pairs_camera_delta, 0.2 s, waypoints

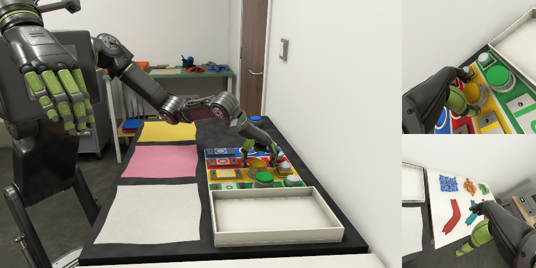R -217 -32 462, 2 92 39, 77 24 -59, 96, tips 15 -12 123, 21 106 124, 4 106 125, -13 107 122, -28 104 102. L 184 93 912, 5 92 39, -100 6 -1, 72, tips 15 -3 125, 24 -90 126, 6 -90 125, -10 -40 66, -22 -39 59. Base. Camera 494, -2 -92 -38

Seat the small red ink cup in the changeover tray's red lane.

R: position x=+0 y=+0 z=+0 rotation rx=-0.1 ry=+0.0 rz=-0.1 | L: position x=+0 y=-17 z=-7 rotation rx=+0.0 ry=+0.0 rz=+0.1 grip=-1 thumb thumb_x=+0 thumb_y=+1 thumb_z=+0 index index_x=+0 index_y=+0 index_z=+0 middle middle_x=+0 middle_y=+0 middle_z=+0 ring ring_x=+0 ring_y=+0 ring_z=-1 little little_x=+1 little_y=+0 little_z=-1 | base forward=+0 left=+0 turn_left=+0.0
